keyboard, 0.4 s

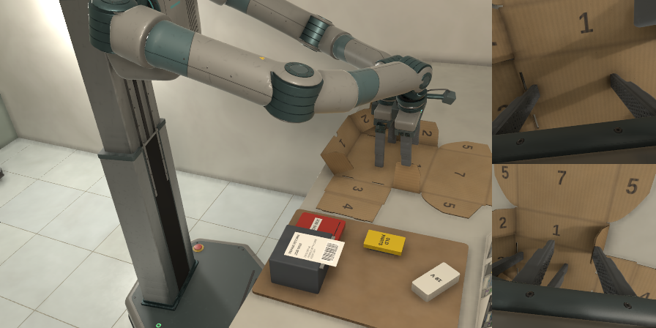R 367 746 1115, 13 96 23, -46 26 -85, 69. L 339 828 1249, 0 100 0, -48 0 -88, 127. Base. Camera 843, -6 55 83, 100 10 0

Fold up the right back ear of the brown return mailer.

R> d14 f38 w24 i2 l1
